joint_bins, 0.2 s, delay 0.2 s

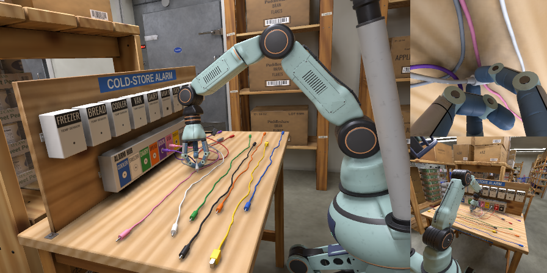R joints -1 19 90 15 64 -120, 490 68 20, -10 24 -97, -38 89 26, 17, tips 0 29 103, 10 -2 142, -11 -1 142. Torso joints 81. Base. Camera 103 909 371, 37 -89 -26, -93 -36 -8

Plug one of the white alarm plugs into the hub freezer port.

129 117 143 134 119 139 41 128 128 128 128 128 128 128 128 128 128 128 128 128
